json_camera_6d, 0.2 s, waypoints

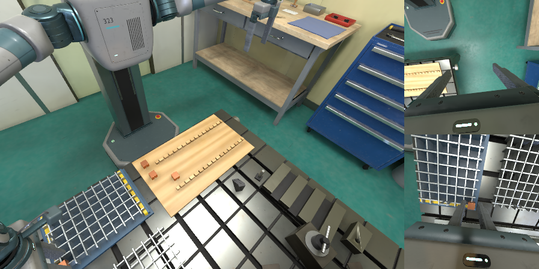R -357 326 456, -7 63 77, 66 61 -44, 36. L 248 -419 835, -8 63 77, 72 -50 48, 128. Base. Camera 662, 8 -63 -77
{"right": {"position": [-0.357, 0.326, 0.456], "rotation": [0.748, -0.479, 0.459, 0.660, 0.610, -0.438], "gripper": 0.036}, "left": {"position": [0.248, -0.419, 0.835], "rotation": [-0.688, -0.595, 0.415, 0.721, -0.500, 0.479], "gripper": 0.128}, "base": [0.000, 0.000, 0.000]}

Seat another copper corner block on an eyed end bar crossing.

{"right": {"position": [-0.320, 0.293, 0.476], "rotation": [0.753, -0.475, 0.456, 0.655, 0.615, -0.439], "gripper": 0.036}, "left": {"position": [0.248, -0.419, 0.835], "rotation": [-0.688, -0.595, 0.415, 0.721, -0.499, 0.480], "gripper": 0.128}, "base": [0.000, 0.000, 0.000]}
